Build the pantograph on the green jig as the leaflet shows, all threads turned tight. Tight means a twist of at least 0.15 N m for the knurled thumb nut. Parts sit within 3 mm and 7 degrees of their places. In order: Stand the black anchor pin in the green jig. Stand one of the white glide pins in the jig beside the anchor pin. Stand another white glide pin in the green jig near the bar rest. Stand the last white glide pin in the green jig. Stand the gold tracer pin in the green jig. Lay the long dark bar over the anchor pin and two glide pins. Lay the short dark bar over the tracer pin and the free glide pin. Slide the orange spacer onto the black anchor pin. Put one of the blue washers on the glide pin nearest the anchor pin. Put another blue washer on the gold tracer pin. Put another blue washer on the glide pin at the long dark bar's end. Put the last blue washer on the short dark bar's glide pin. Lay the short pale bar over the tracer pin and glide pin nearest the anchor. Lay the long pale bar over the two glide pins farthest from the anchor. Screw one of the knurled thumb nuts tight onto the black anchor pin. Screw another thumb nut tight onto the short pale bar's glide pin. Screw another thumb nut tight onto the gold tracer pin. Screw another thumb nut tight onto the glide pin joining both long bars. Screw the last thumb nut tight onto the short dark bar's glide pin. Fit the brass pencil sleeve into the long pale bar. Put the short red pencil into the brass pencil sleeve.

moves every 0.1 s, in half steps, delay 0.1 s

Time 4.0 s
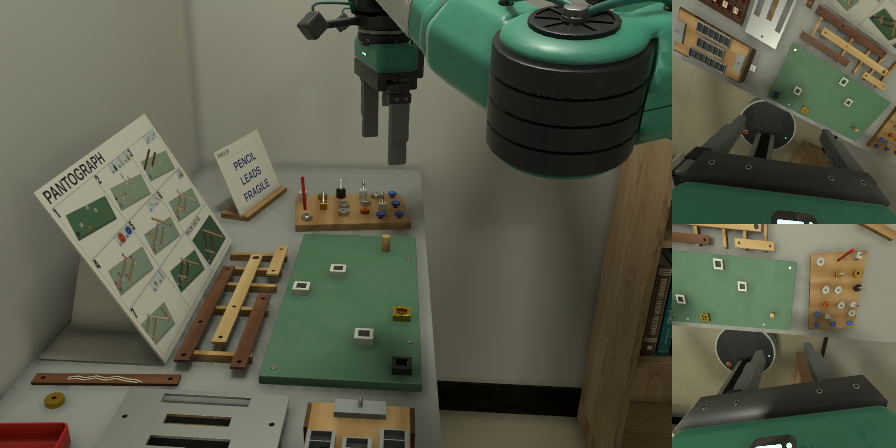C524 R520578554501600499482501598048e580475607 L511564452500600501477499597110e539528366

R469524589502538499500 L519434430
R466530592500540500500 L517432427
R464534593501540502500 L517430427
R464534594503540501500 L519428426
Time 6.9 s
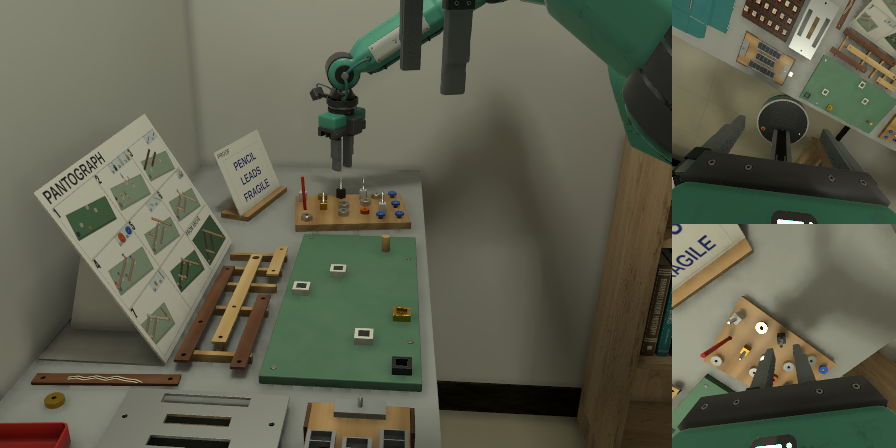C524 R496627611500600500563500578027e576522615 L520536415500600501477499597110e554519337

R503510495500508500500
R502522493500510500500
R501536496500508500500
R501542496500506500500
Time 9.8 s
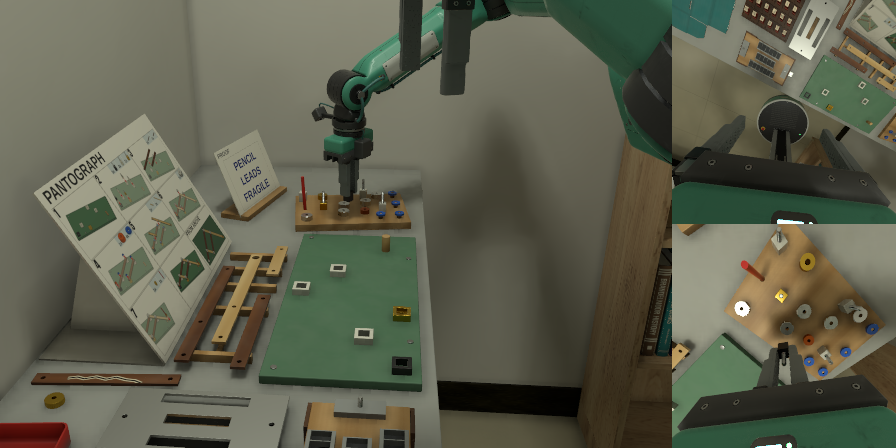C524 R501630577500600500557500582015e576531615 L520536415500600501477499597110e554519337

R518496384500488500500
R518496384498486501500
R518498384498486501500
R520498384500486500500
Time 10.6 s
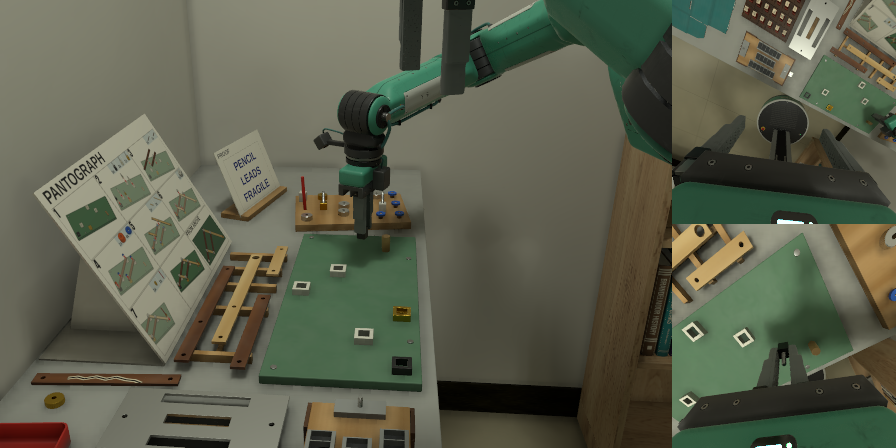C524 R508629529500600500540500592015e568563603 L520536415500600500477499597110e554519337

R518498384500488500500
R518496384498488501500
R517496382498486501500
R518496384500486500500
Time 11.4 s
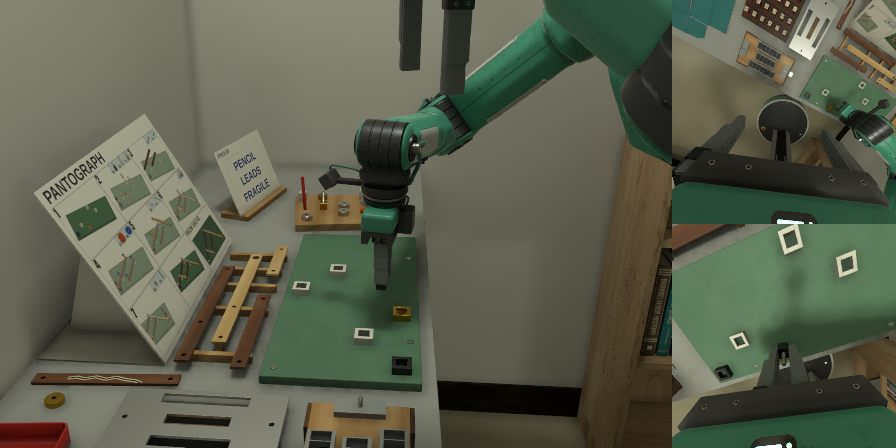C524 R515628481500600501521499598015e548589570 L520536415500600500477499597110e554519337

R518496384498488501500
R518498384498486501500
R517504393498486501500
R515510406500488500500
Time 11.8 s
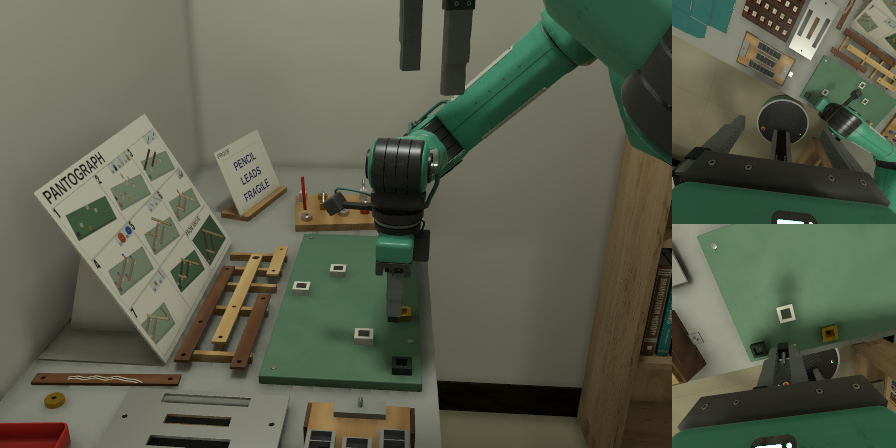C524 R519628454500600500510500599015e538595543 L520536415500600501477499597110e554519337

R510516431500492500500
R509522463
R504522488
R502514499
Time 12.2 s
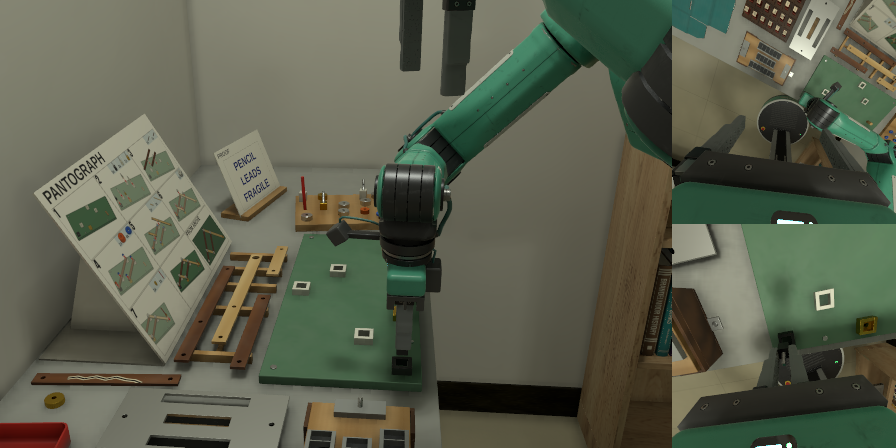C524 R520632445500600501507499600015e537596535 L520536415500600501477499597110e554519337

hold
R503500501
R503500501
hold
hold
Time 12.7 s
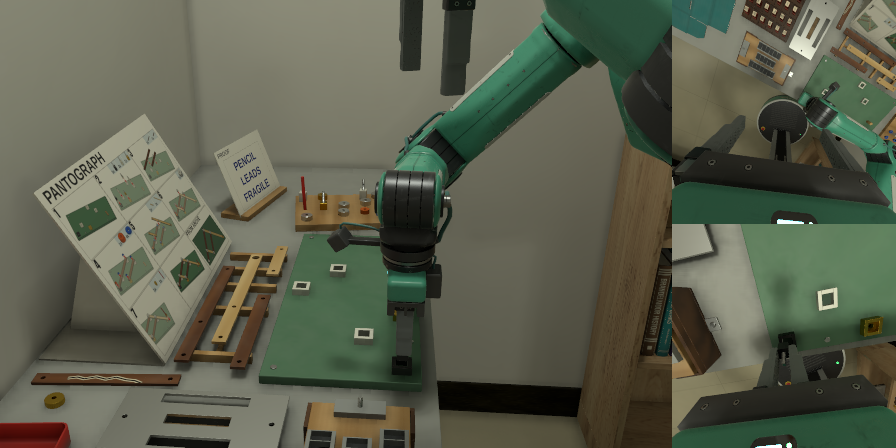C524 R520633445500600500507500600015e537596535 L520536415500600501477499597110e554519337

hold
R501500502
R502502506500498500500
R501504508
R501504508
R502506506
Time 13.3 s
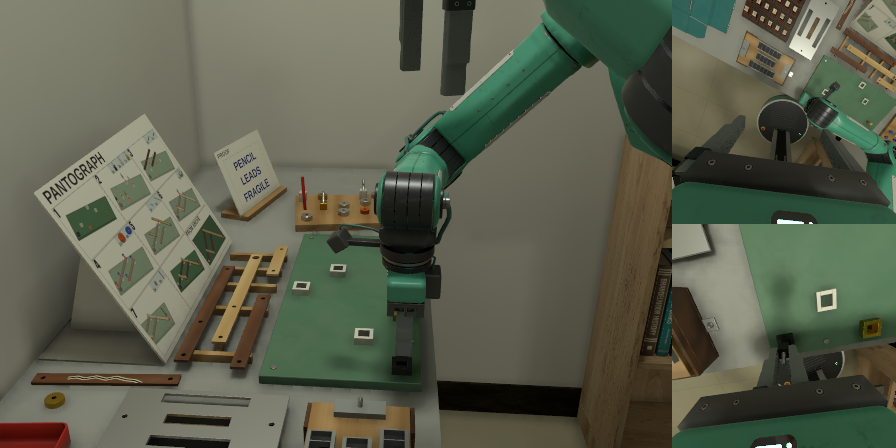C524 R520634446500600500506500600015e538596536 L520536415500600501477499597110e554519337

R501506504
R501508502
R503508501
R503508501
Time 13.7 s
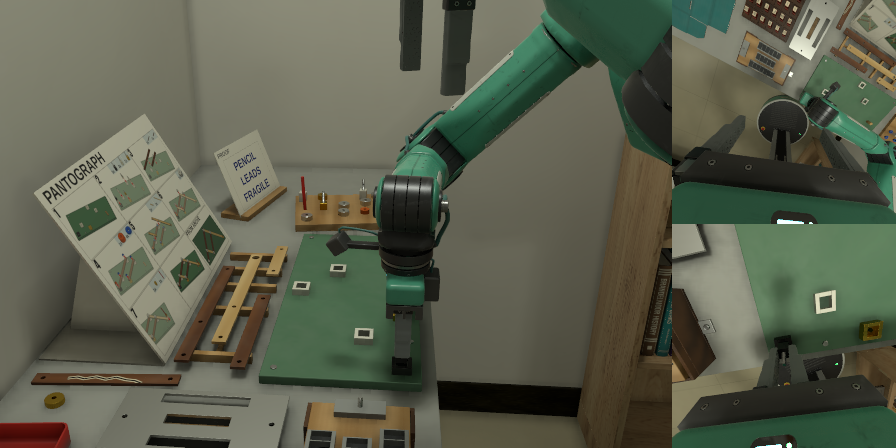C524 R520635446500600500506500600015e538597537 L520536415500600501477499597110e554519337

R503508501
R501510502
R500508500
R500508500
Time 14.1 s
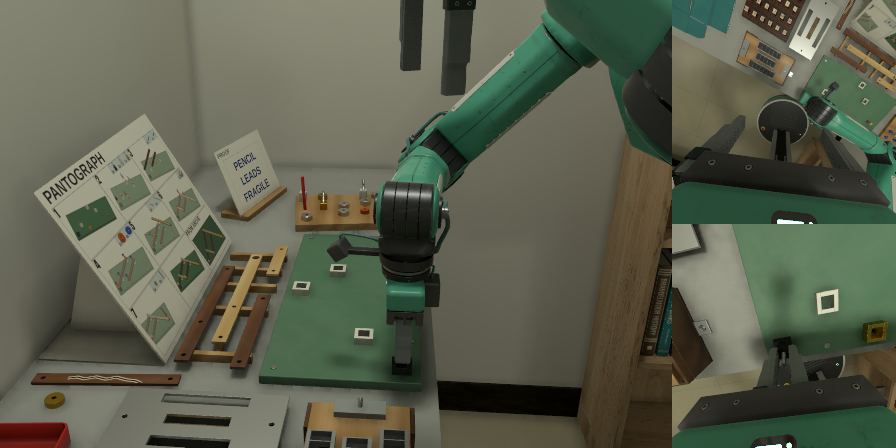C524 R520638446500600500506500600015e539597537 L520536415500600501477499597110e554519337

R500508500
R501506502
R501504502
R500498500
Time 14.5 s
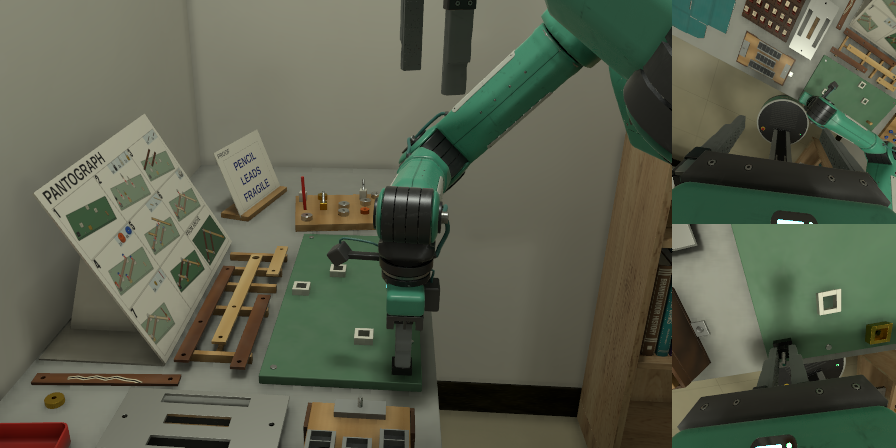C524 R520639446500600500506500600015e539597537 L521536415500600501477499597110e554519337

hold
hold
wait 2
R501498502500500500512
hold
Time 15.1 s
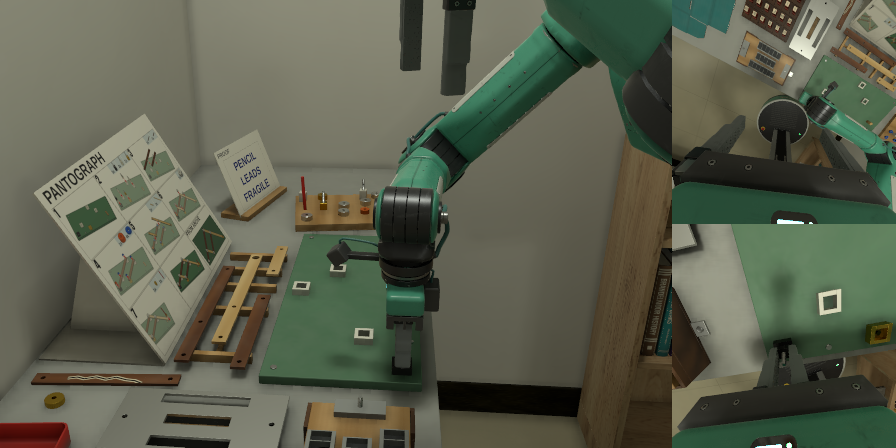C524 R520639446500600500506500600015e539597537 L520536415500600501477499597110e554519337

hold
hold
hold
hold
R502486499
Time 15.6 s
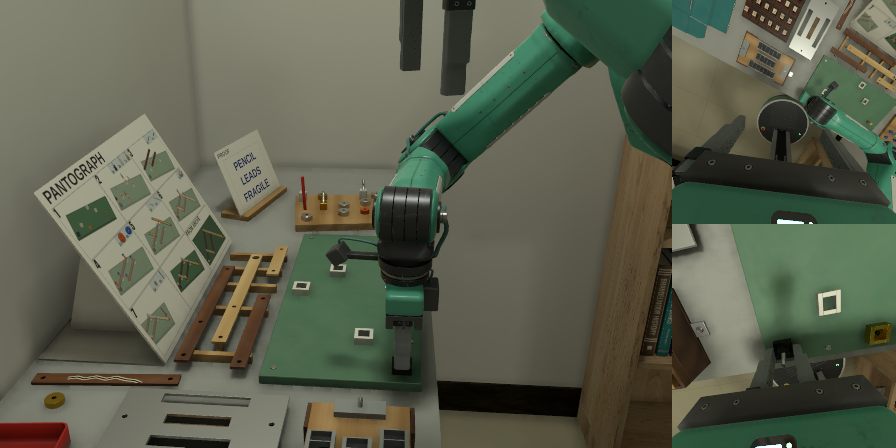C524 R520639446501600500506500600027e539597537 L520536415500600501477499597110e554519337

R501466502
R497444516500504500500
R491428537500512500500
R483430563500520500500
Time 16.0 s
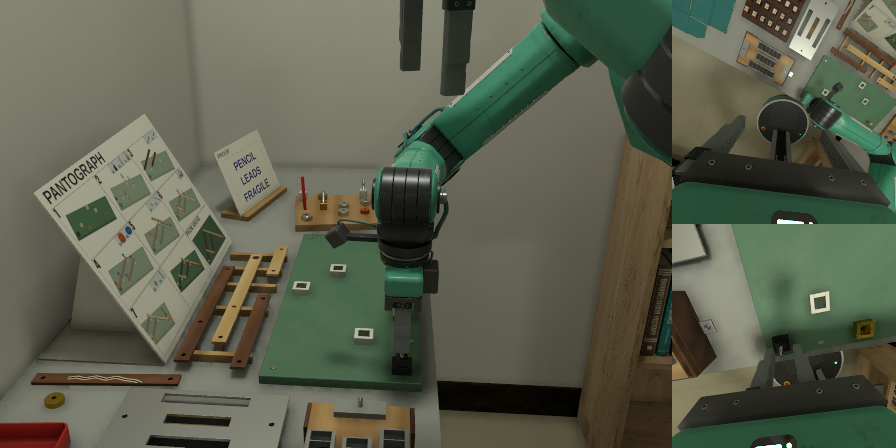C524 R519631448501600500508499600027e537595538 L520536415500600501477499597110e554519337

R479448587500526500500
R474470604500530500500
R473486608500532500500
R471494609500534500500
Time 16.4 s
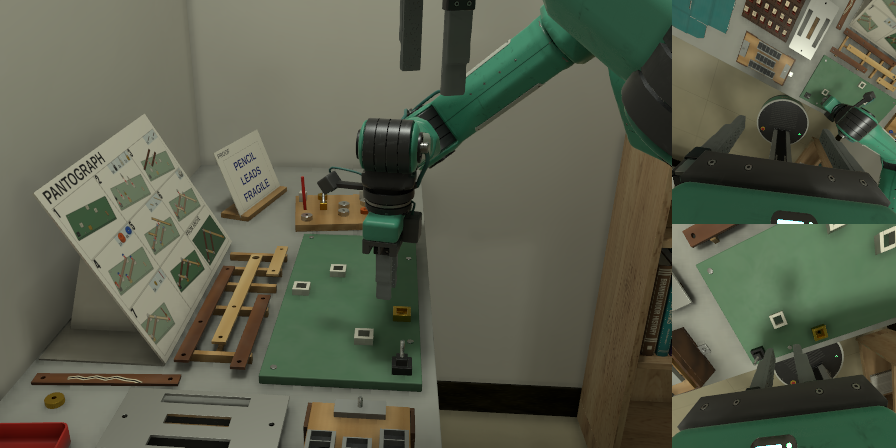C524 R513621470500600500530500595027e538589557 L520536415500600501477499597110e554519337

R472496611502534499500
R473496608503532501500
R473496606501532502500
R471496607501532502500
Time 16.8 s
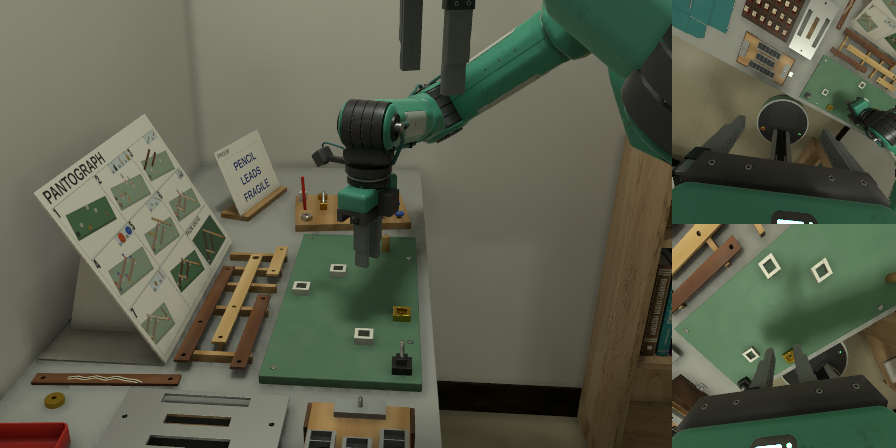C524 R507621492500600500552500585027e546581576 L520536415500600501477499597110e554519337

R473496608500532500500
R473496608500532500500
R473496608500532500500
R471496609503532501500
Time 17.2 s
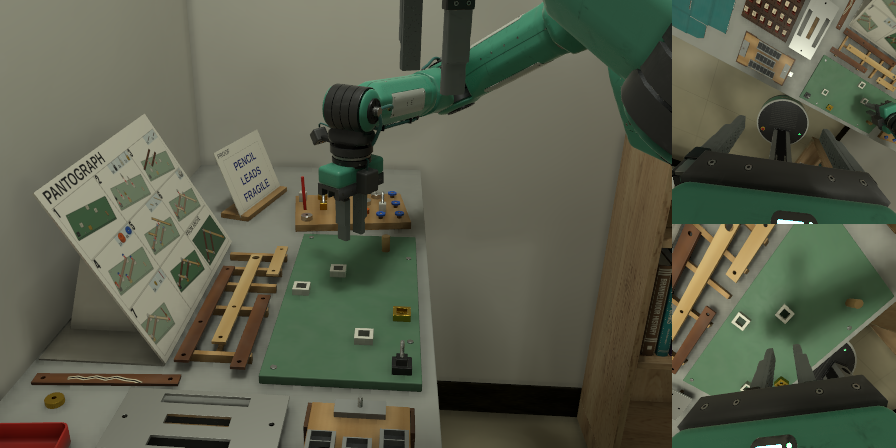C524 R501621512501600500568500573027e552574588 L520536415500600501477499597110e554519337

R471496609503532501500
R473496606500532500500
R475494606500534500500
R473494606501532502500
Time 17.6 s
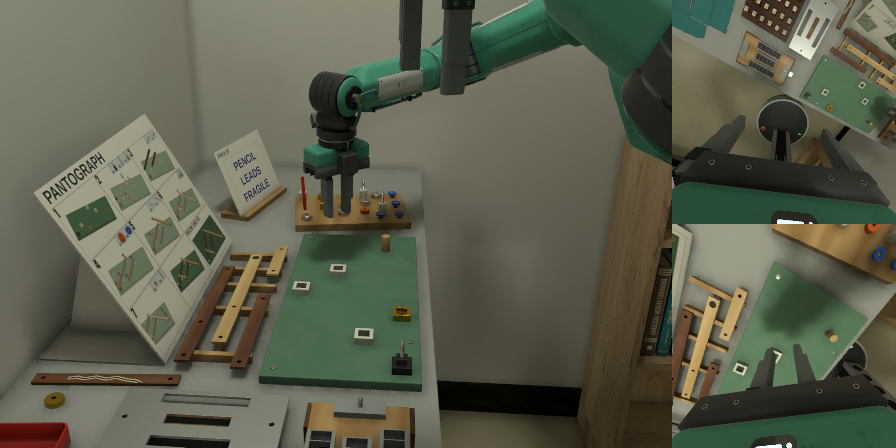C524 R494621538501600500585500552027e562560602 L520536415500600501477499597110e554519337

R473494606501532502500
R475496606503532501500
R473494608503532501500
R475496606500532500500
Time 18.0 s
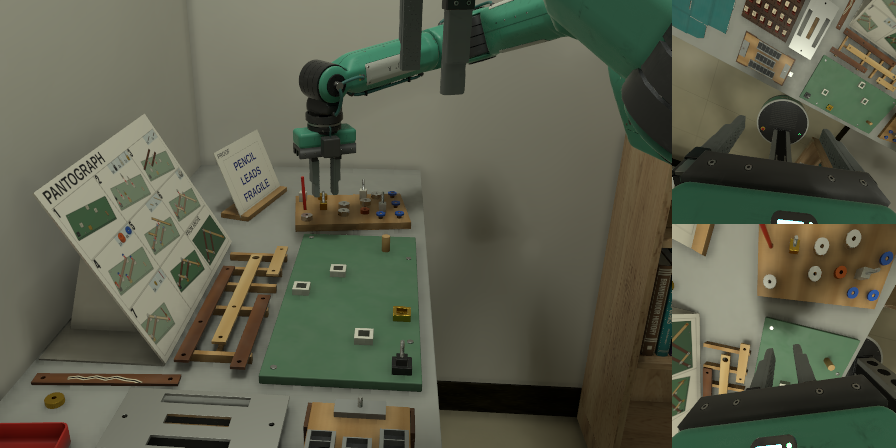C524 R488620558500600500594500533027e566552607 L520536415500600501477499597110e554519337

R473494606500532500500
R473494608501532502500
R475496608501532502500
R475500606503532501500
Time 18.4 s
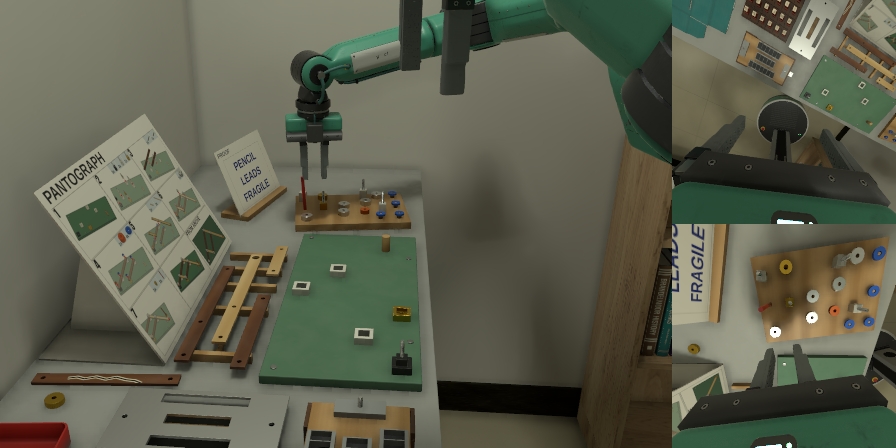C524 R482620580500600499599500510027e569546610 L520536415500600501477499597110e554519337

R475506606502532499500
R478518592500528500500
R485534573501522502500
R490540546503514501500
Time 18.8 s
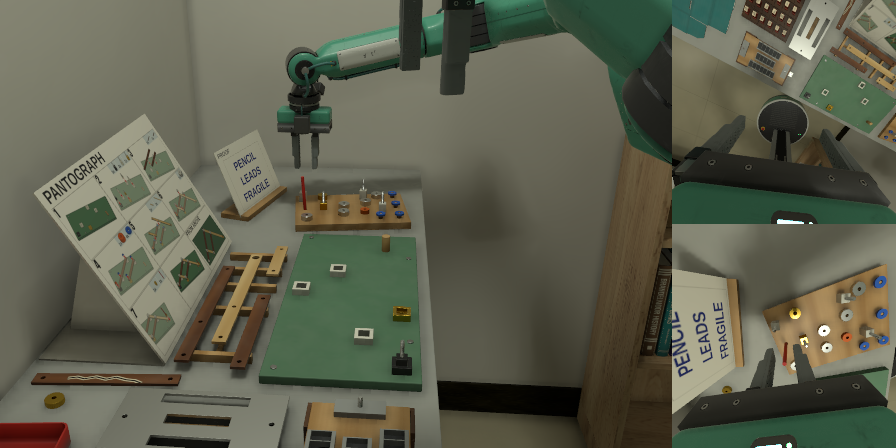C524 R476623601501600499599499489027e568547609 L520536415500600501477499597110e554519337

R498538520
R501526502503502501500
R503512497
hold
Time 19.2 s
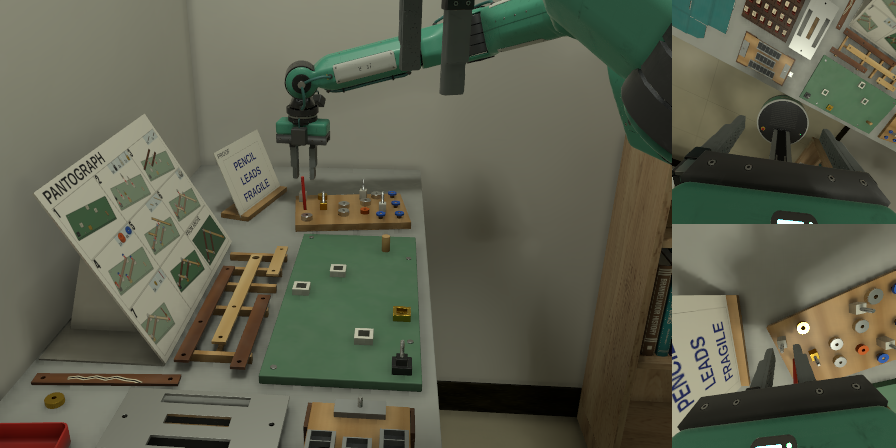C524 R475631605500600500599500484027e566552607 L520536415500600501477499597110e554519337

R504498499
R502498499
hold
hold
hold
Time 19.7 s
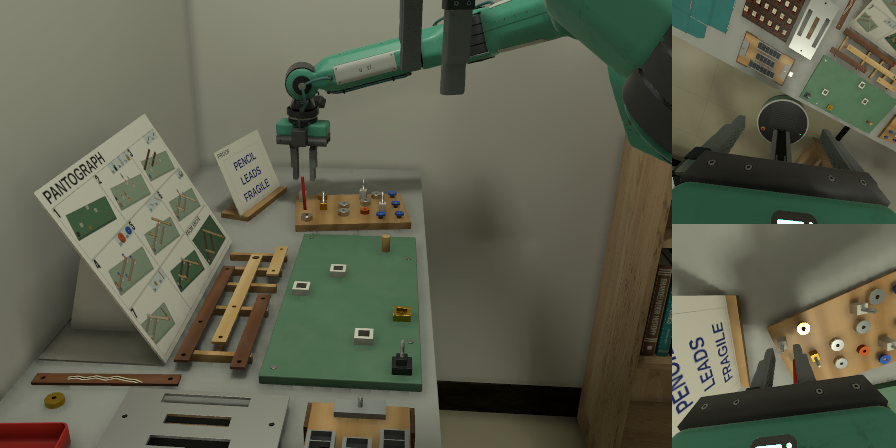C524 R475631605500600500599500484027e566552607 L520536415500600501477499597110e554519337

R501504497
R497518497500498500500
R494528496
R497532497500498500500
R499526498
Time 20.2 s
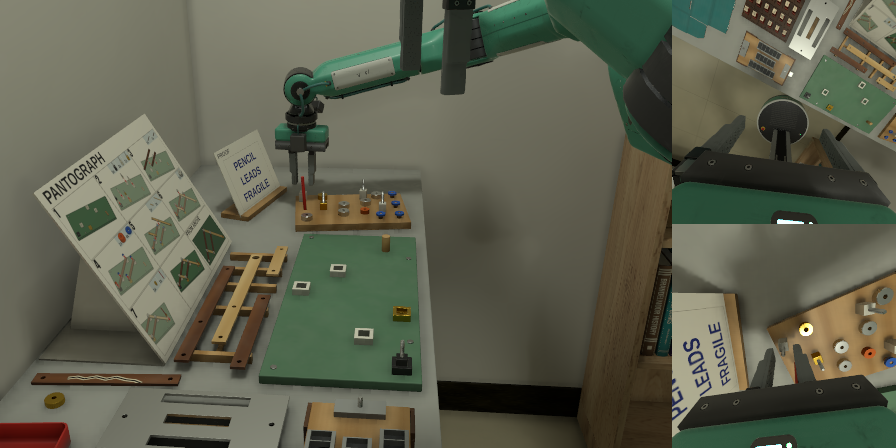C524 R474635605500600500599500485027e565555605 L520536415500600501477499597110e554519337

R504522499
R504512499
R504506499
hold
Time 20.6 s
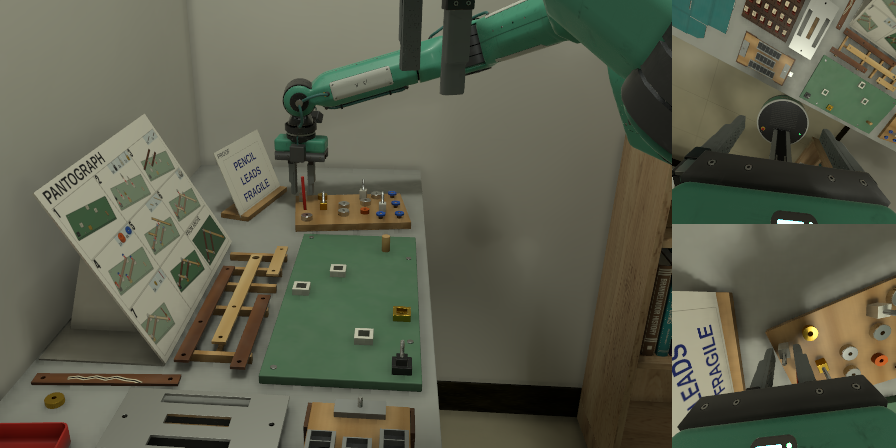C524 R474640605500600500599500485027e564558604 L520536415500600501477499597110e554519337

hold
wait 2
R502498499500500500473
hold
hold
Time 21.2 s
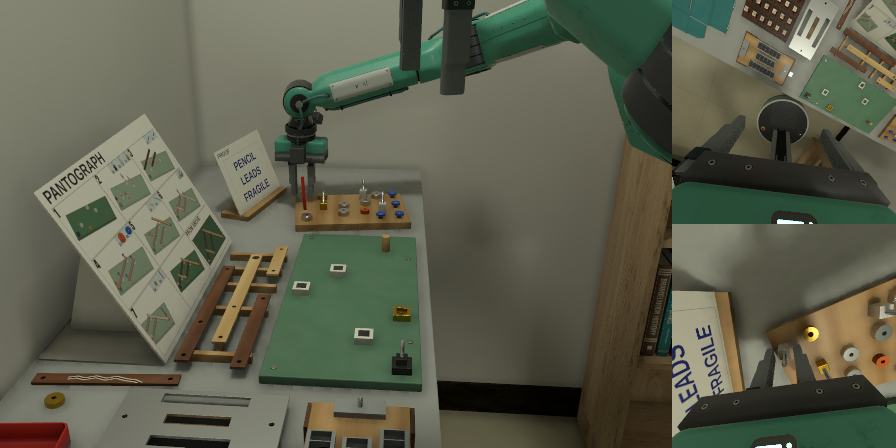C524 R474640605500600500599500485027e564558604 L520536415500600501477499597110e554519337

hold
R503484497
R503462497
R503434490
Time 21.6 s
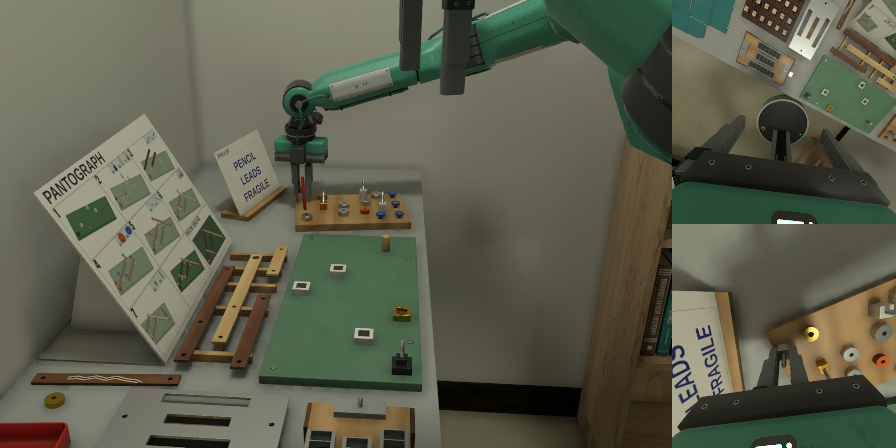C524 R474640605500600500599500485015e564558604 L520536415500600501477499597110e554519337

R505410477
R512406454
R517418427498498501500
R523448406
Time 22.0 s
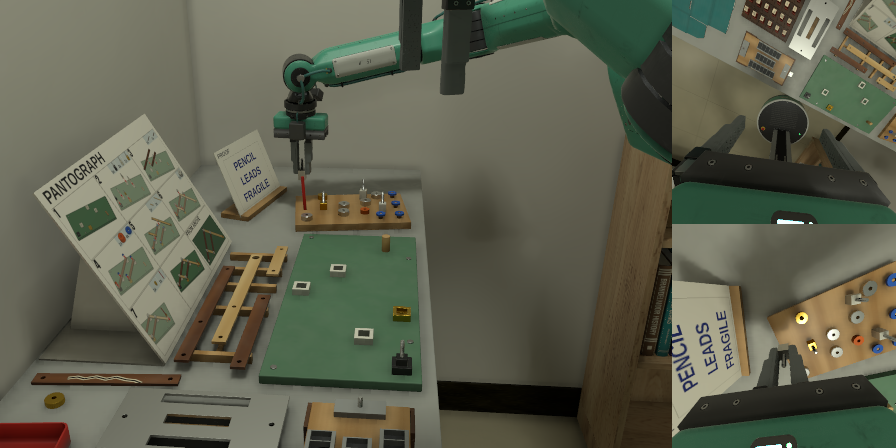C524 R475624600500600501599500485015e566549608 L520536415500600500477499597110e554519337

R525476392
R527496387499498498500
R527506385
R527508385498498501500
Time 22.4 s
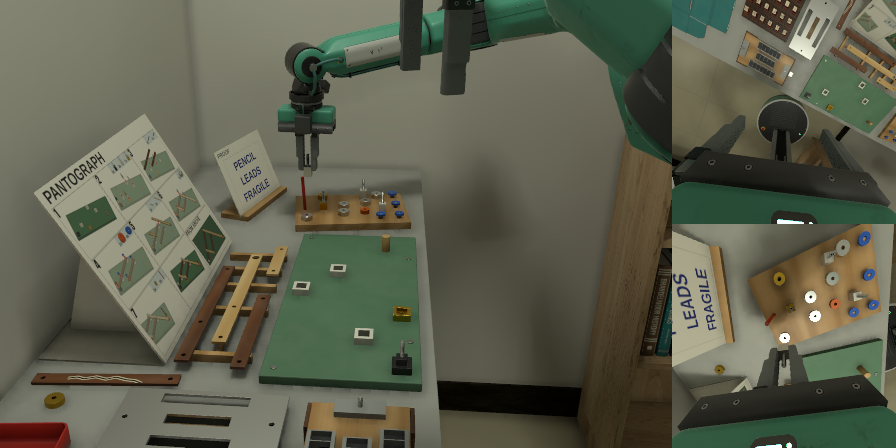C524 R480617579500600500599500487015e567547609 L520536415500600501477499597110e554519337

R527508385498498501500
R527508385
R527510385500498500500
R528510385500496500500
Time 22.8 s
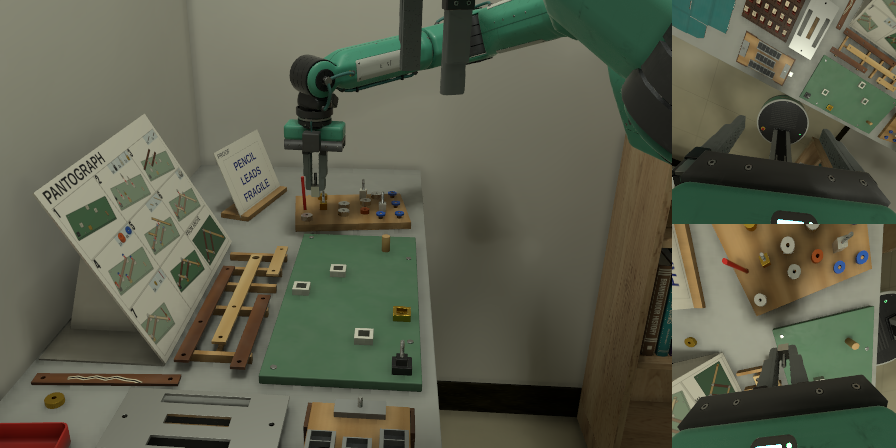C524 R486619553500600500599500488015e563557604 L520536415500600500477499597110e554519337

R528508385
R529508387
R527508385
R527510385500498500500
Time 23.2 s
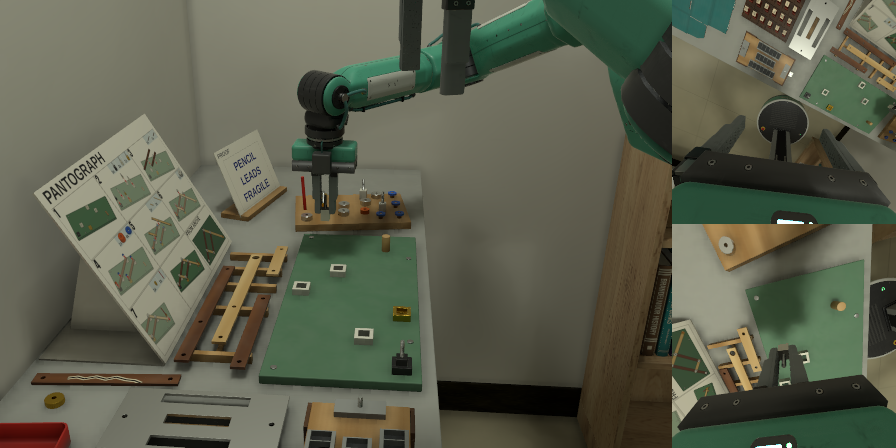C524 R492621529500600500599500490015e556568595 L520536415500600500477499597110e554519337

R527510385
R527508387498498501500
R529508387497498499500
R527508387
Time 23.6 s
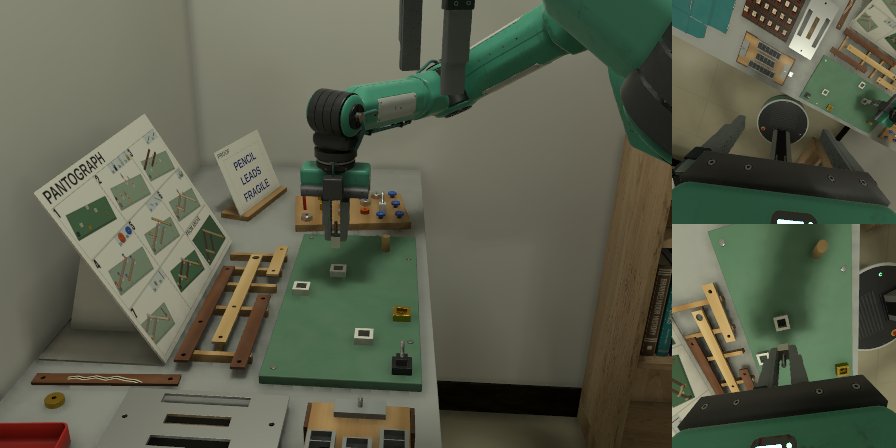C524 R496623508500600500600500491015e550576585 L520536415500600500477499597110e554519337

R528508385500498500500
R527510385500496500500
R527512387
R524516397
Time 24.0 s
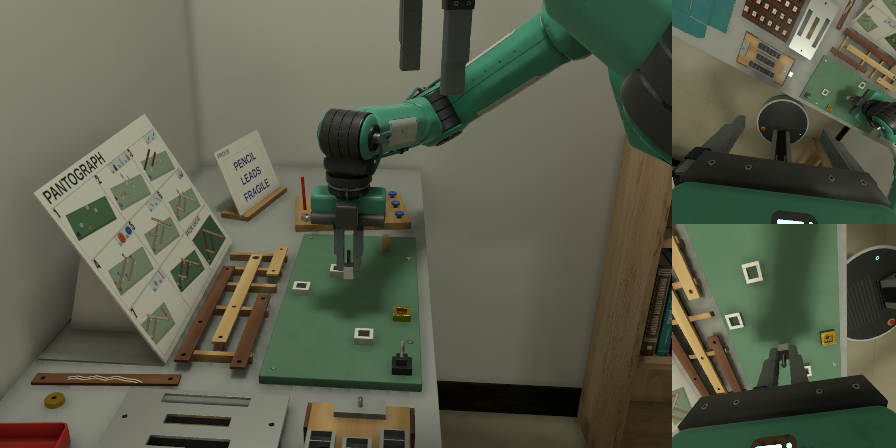C524 R502626482501600500600499493015e541588563 L520536415500600501477499597110e554519337

R523520412
R517524437
R510526467
R504524488500498500500
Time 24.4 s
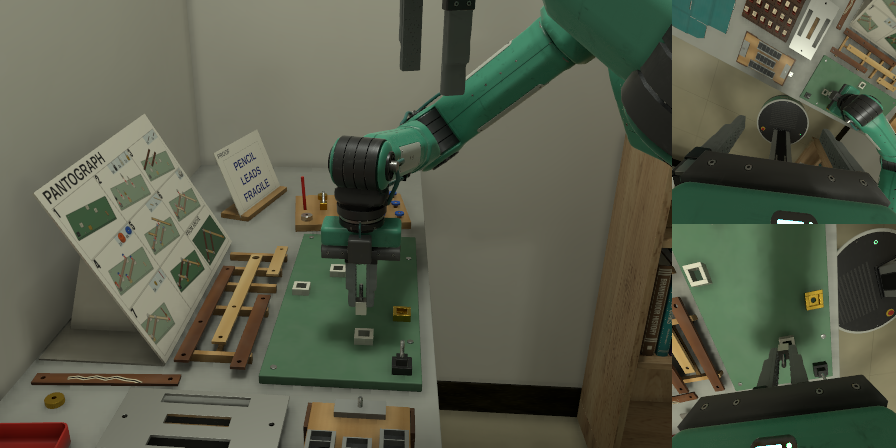C524 R506630466501600500600499493015e539592552 L520536415500600501477499597110e554519337

R503514497
hold
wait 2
R503500501
hold
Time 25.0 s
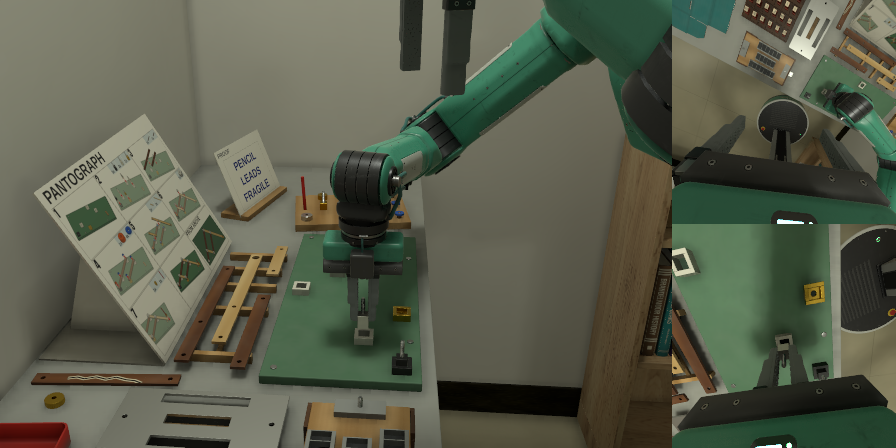C524 R507633464501600500600499494015e539593551 L520536415500600501477499597110e554519337

hold
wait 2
R503504501
R503508501
R503508501
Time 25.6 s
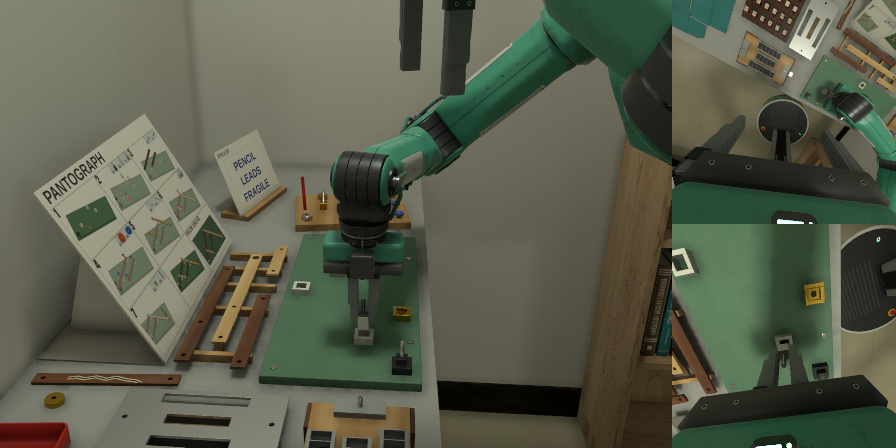C524 R507634465501600500600499494015e540593551 L520536415500600501477499597110e554519337

R502508499
R502508499
R502508499
R503508501
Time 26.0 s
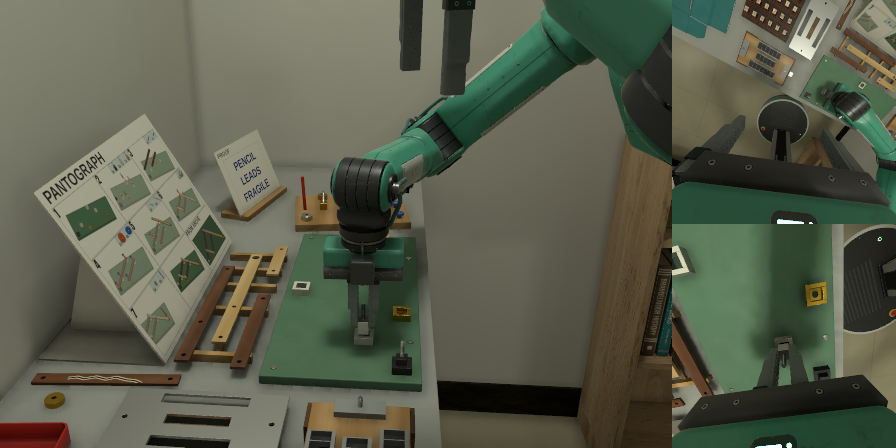C524 R507636465501600500600499494015e540593551 L520536415500600501477499597110e554519337

R503508501
R502510499499498503500
R502510499
R503508501500500500500
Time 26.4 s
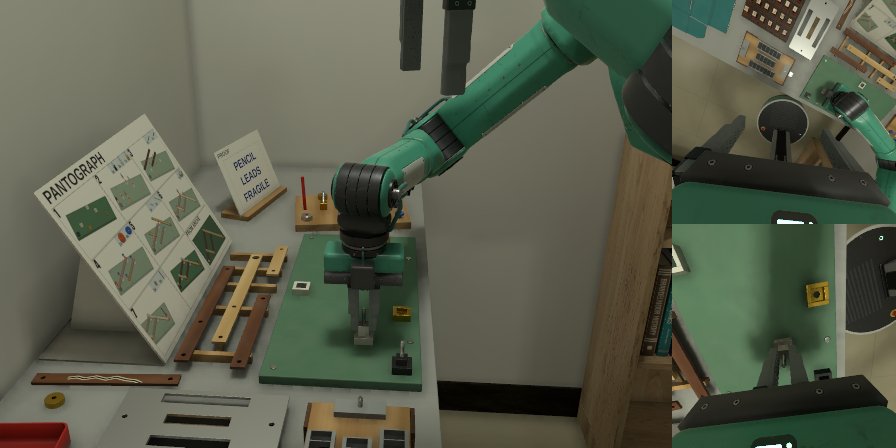C524 R507638465500600500600500494015e541594552 L520536415500600501477499597110e554519337

R502506499
R502502499
hold
hold
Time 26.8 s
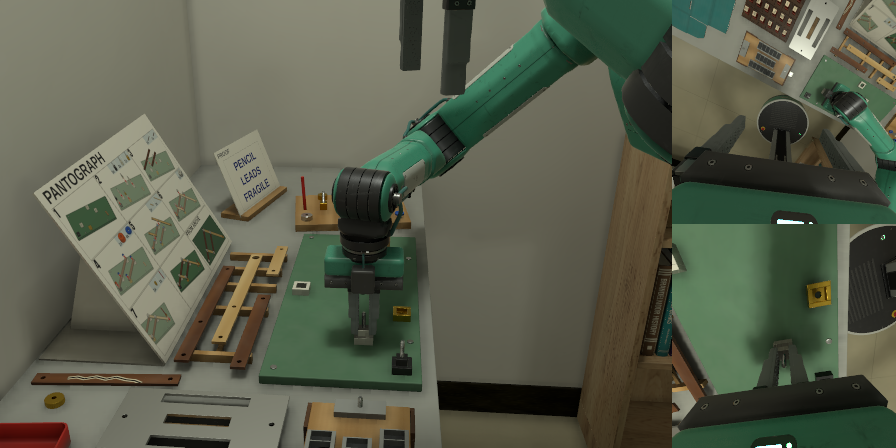C524 R507639465500600500600500494015e541594552 L520536415500600501477499597110e554519337

R500500500500500500512
hold
hold
hold
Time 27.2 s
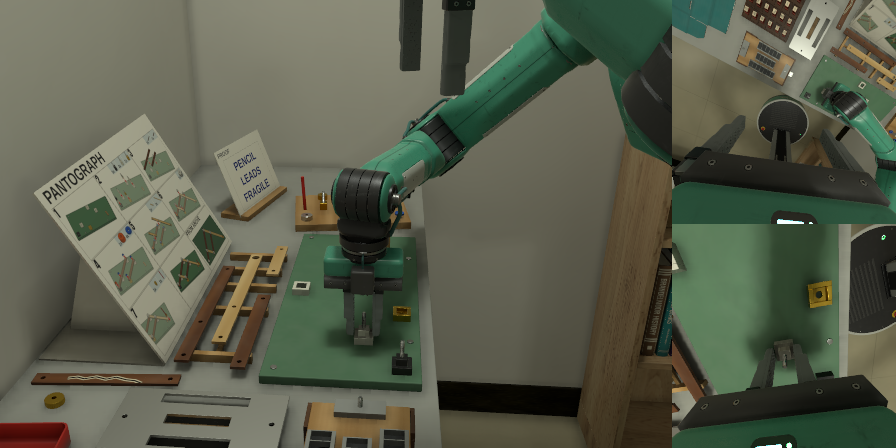C524 R507640464500600500600500494027e541594551 L520536415500600501477499597110e554519337

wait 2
R503486503
R504466505
R504448524
R508442554
R509450583
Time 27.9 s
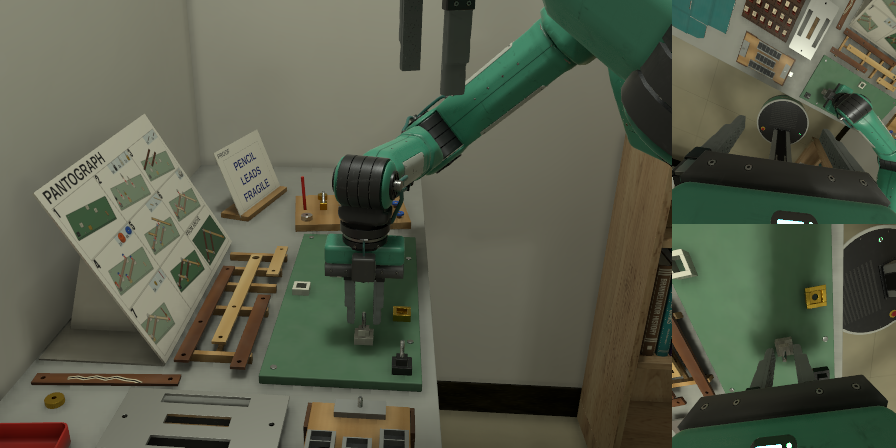C524 R507634467500600500600500495027e540592554 L520536415500600501477499597110e554519337

R513468601500498500500
R514484611
R513492614
R513494612
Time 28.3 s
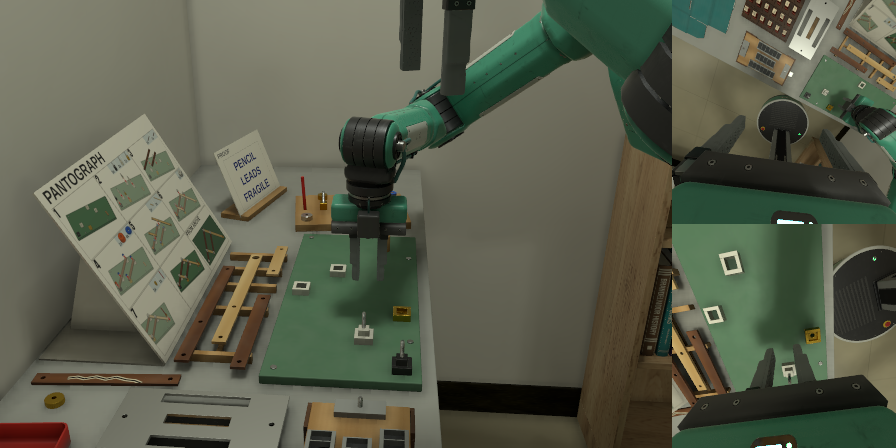C524 R509627489500600500600500495027e548582578 L520536415500600501477499597110e554519337

R513496612500498500500
R513496612
R513496612
R514494611502498499500
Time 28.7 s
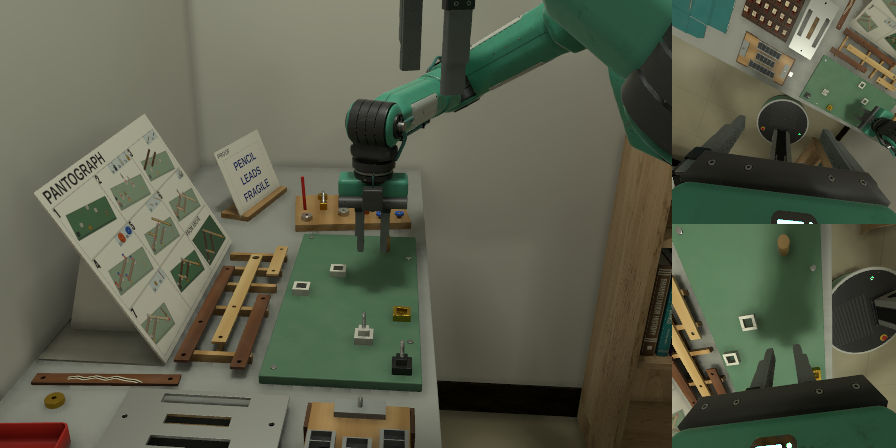C524 R511626510500600499600500496027e556571593 L520536415500600501477499597110e554519337

R514494611
R514494611
R514496611
R513496612500498500500
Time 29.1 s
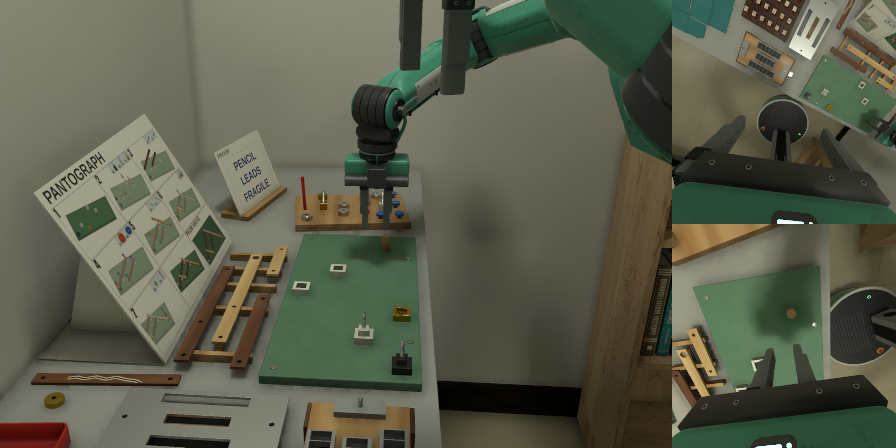C524 R513626534500600500600500497027e567552608 L520536415500600501477499597110e554519337

R513494612
R513494612
R514494611
R514494609500498500500
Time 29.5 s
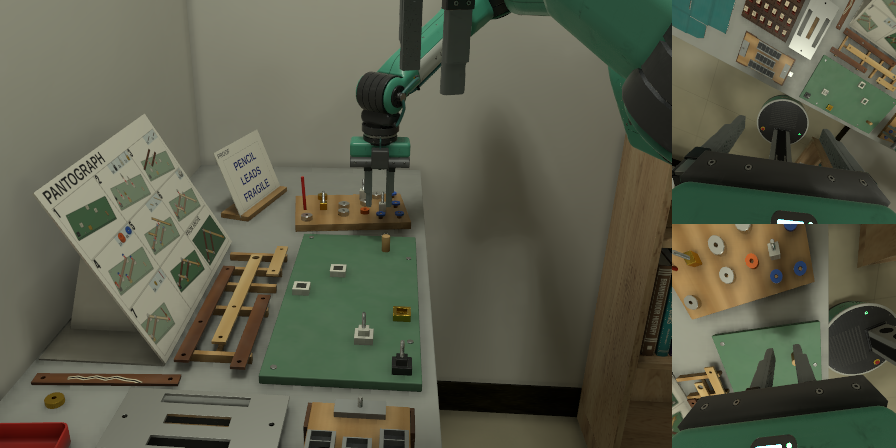C524 R515626557500600500600500498027e576528615 L520536415500600501477499597110e554519337

R514496611
R514502603503498501500
R511508589
R509516563
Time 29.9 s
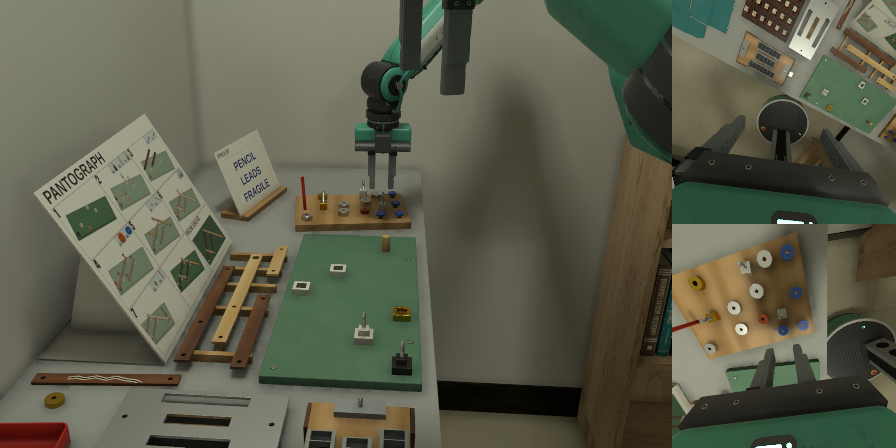C524 R518626580500600500600500499027e580510615 L520536415500600501477499597110e554519337

R505524532500500500500
R505522509
R504512499
hold
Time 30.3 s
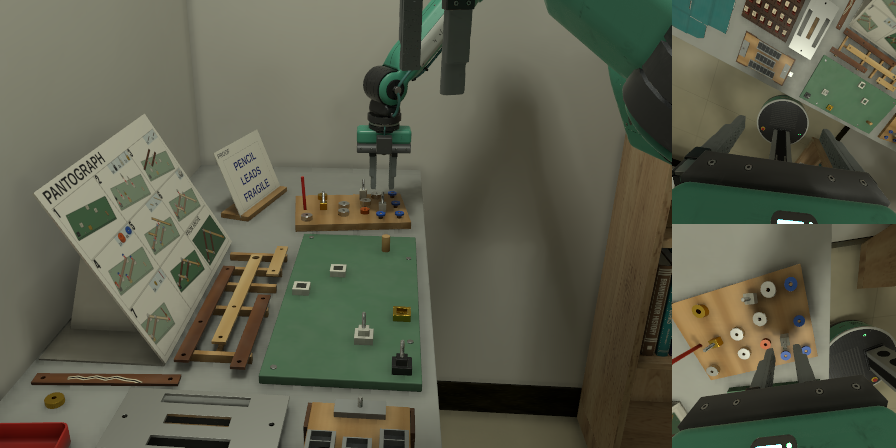C524 R518631589500600500600500499027e580509615 L520536415500600501477499597110e554519337

R502498499
R502498499
hold
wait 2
R502504499500502500500
